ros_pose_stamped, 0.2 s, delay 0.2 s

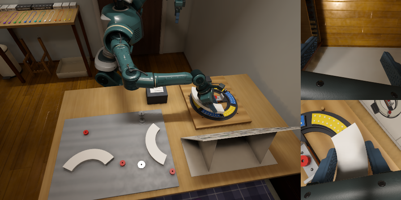R 585 -517 106, 59 -14 -79, -22 -98 1, 49. L 389 151 265, 0 0 -100, 0 100 0, 110. Base. Camera 277 -1088 792, -3 65 -76, 100 6 1
right_pose: {position: {x: 0.5846, y: -0.5168, z: 0.1064}, orientation: {x: 0.941, y: -0.104, z: 0.320, w: 0.039}}
right_gripper: {position: 0.0488}
left_pose: {position: {x: 0.3890, y: 0.1506, z: 0.2651}, orientation: {x: -0.001, y: 1.000, z: 0.000, w: 0.000}}
left_gripper: {position: 0.1100}
base: {forward: 0.0000, left: 0.0000, turn_left: 0.000}

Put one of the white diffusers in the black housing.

right_pose: {position: {x: 0.5924, y: -0.5134, z: 0.0949}, orientation: {x: 0.940, y: -0.101, z: 0.323, w: 0.041}}
right_gripper: {position: 0.0391}
left_pose: {position: {x: 0.3887, y: 0.1504, z: 0.2655}, orientation: {x: -0.001, y: 1.000, z: 0.000, w: 0.000}}
base: {forward: 0.0001, left: 0.0001, turn_left: 0.000}
